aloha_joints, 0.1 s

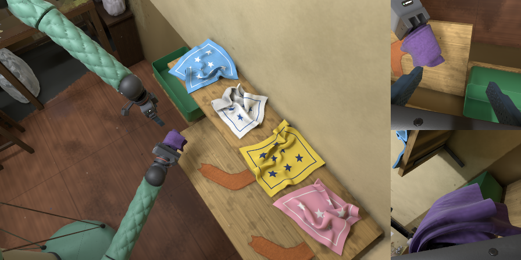R joints 14 10 -36 87 -140 -2 -173, 825 73 951, 83 55 6, 50 -70 -52, 3. L joints 97 39 -125 104 74 -41 64, 794 153 1044, 27 -22 -94, 19 97 -18, 96. Torso joints 928. Base. Camera 624 -423 2079, 23 37 -90, 83 -55 -2
[1.685, 0.688, -2.184, 1.819, 1.286, -0.710, 1.109, 0.87, 0.236, 0.178, -0.623, 1.511, -2.450, -0.040, -3.012, 0.03, 0.928, 0.000, 0.000, 0.000]

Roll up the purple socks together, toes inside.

[1.660, 0.625, -2.144, 1.796, 1.276, -0.838, 1.372, 0.87, 0.237, 0.182, -0.625, 1.511, -2.449, -0.043, -3.011, 0.02, 0.929, 0.000, 0.000, 0.000]
